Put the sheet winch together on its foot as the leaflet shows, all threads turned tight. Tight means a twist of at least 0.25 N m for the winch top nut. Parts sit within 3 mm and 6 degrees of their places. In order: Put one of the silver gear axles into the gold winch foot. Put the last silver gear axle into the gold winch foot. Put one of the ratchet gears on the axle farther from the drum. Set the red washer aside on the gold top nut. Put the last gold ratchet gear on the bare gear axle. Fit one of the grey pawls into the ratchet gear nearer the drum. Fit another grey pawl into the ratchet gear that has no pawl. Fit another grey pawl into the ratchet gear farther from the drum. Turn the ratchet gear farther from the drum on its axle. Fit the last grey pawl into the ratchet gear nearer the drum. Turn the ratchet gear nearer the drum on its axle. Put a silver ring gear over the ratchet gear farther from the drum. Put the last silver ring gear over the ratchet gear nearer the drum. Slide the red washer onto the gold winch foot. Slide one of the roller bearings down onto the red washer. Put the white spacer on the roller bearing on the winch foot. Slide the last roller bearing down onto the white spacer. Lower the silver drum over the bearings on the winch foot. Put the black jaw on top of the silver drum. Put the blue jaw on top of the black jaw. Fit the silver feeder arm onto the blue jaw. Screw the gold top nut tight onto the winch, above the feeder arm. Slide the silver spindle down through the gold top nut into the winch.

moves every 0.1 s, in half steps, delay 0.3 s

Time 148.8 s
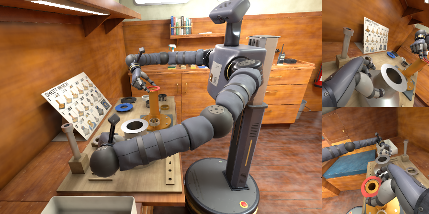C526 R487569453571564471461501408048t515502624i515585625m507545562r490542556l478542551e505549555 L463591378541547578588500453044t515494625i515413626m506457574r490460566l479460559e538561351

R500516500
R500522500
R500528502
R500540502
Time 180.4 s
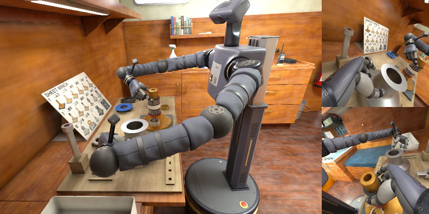C526 R487579453581558492489502401049t515503625i515589626m507545563r490543556l478542551e502559539 L463591378541547578588500453044t515494625i515413626m506457574r490460566l479460559e538561351

R467454479517560494500m500500505r500498504l500501504
R483468459516564500500m500499505r500498504l501499505
R498482443514564504500r500500502e511436536
R507496434511564506500r500500502e508424515
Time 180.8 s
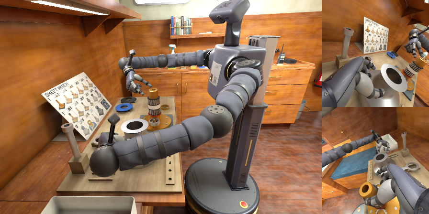C526 R479568451577555467453514413054t515500625i515594626m507544571r490540562l478540555e503550548 L463591379541547578588500453044t515494625i515413626m506457574r490460566l479460559e538561351

R511506433509562507500e510408499
R512508445505550509500r500500502e510406483
R510508459503534506500e512406469
R507510467503528505500e518400456
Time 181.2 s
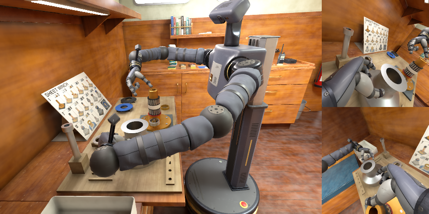C526 R478566437553561442419518445053t515500625i515594626m507543574r490540565l479539559e505534552 L463591379541547578588500453044t515494625i515413626m506457574r490460566l479460559e538561351

R502510470503528505500e526396443
R504508472501526506500e531404434
R506510473501526506500e527430439
R508512475501524504500e505478460
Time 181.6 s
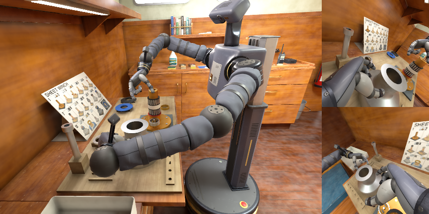C526 R479568429536565433407515465053t515500625i515594626m507543574r490540566l479539559e509514543 L463591379541547578588500453044t515494625i515413626m506457574r490460566l479460559e538561351

R503510476499524504500
R501510476499524504500
R502510474499524506500
R506520469497530508500
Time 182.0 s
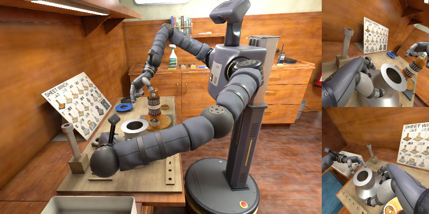C526 R480571423521567428402512482053t515500625i515594626m507543574r490540566l479539559e510507535 L463591378541547578588500453044t515494625i515413626m506457574r490460566l479460559e538561351

R510538459492546513500e463592446
R512554459486556516500e459638430
R508568469476558515500e469666429
R507570481474552515500e487660434
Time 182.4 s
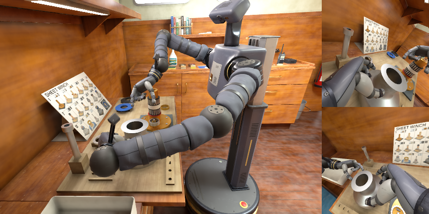C526 R480576416499566425400505506053t515500625i515594626m507543574r490540566l479539559e505519527 L463591379541547578588500453044t515494625i515413626m506457574r490460566l479460559e538561351

R508562489476542511500e506636444
R505544495483528508500e511594463
R502520498
hold
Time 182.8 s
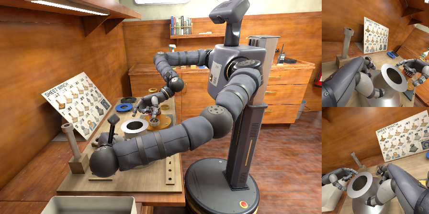C526 R480588411467553421408500538053t515500625i515594626m507543574r490540566l479539559e501544516 L463591378541547578588500453044t515494625i515413626m506457574r490460566l479460559e538561351

hold
R500500502500500500500
hold
hold
R500500498t499502500i500498500e500508500 L502498502t500498500i500503500
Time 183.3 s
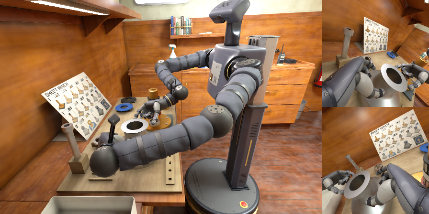C526 R480591411459547422411500546053t515500625i515594626m507543574r490540566l479539559e502556511 L463591378541547578588500453044t515494625i515413626m506457574r490460566l479460559e538561351

R499500496t499509500i500490500e502518498 L503498506502500500500t500497500
R495500491500502500500t500503500i501497500r500501499e505524495 L507498511t500492500i500507500m500500498r500500498l500500499
R491498489i500499500r500501500e505520493 L508500513t500499500i500501500m501500500r499500500l500501501e517512492
R492498483t500503500i500497500e505518491 L510502517t500495500i500505500m500500499r500500499l500501500
R491498479t500503500i500497500e506518487 L511500520t500502500i500497500m500500501r500500501l500500501
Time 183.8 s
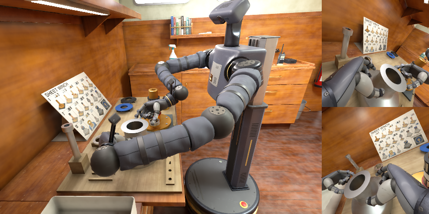C526 R479591410459547422412500547045t515505625i515587626m507543574r490540566l479539559e503559511 L463591380541546578588500453039t515491625i515417626m506457574r490460566l479460559e539562350

R491500481i500497500e505516491 L509498519
R492500487t500503500i500498500e505518491 L510500516e515510492
R493500489i500496500r500500499e507520491 L506500513
R493500489t500501500i500499500r500499500e507520495 L507500511
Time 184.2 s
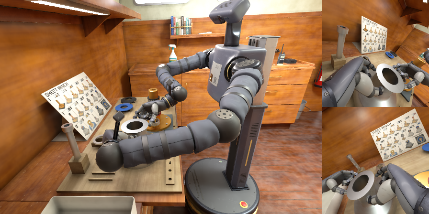C526 R477591406459547422412500547042t515507625i515586626m507543574r490541566l479539559e504563508 L466591383541546578588500453038t515490625i515417626m506457574r490460566l479461559e543564348

R495498489t500501500i500498500e505514495 L505498511
R495498491t502506500i501494500m500500498r500500498l500500498e505514495 L505498511i500501500
R497496494m500500497r500500497e506518497 L503496508t501493500i501507500m500500499r500500499l500500499
R497492494t504507500i501494500m500500497l500500497e506518497 L503492506t502490500i501510500m500500497r500500497l500500497
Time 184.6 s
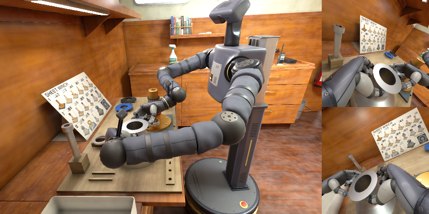C526 R476591404459547422412500547041t513507624i515585626m507543574r490540566l479539559e505567507 L467591386541547578589500454042t514492624i515414625m506457574r490460566l479461560e545565347

R497486494m500500497r500500497e505512497 L501488506
R499482496m500500497l500501498e503506496 L501484504t505491500m500500497r500500497
R501478496e500500498 L503478506m500500497r500499497l501499498
R500472498t507507500r500501499l500501499 L505472507
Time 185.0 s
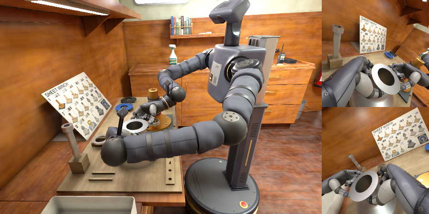C526 R476590403459548422412500547041t511507624i514584625m507543570r490540563l479539557e506570507 L467590386541547578589500454043t511493624i514413625m506457572r490460564l478461557e546564346

R502468500 L505468507t508489500i503512500m500500497r500499498l500499498
R504470501 L505470507t508488500i502513500m500500497r500499498l500500498
R502478500t508507501m500501499r499501499l501500499 L505478509t508487500i502514500r500499497l500500498
Rt508507501 Lt509486500i503515500m500499498l500499498
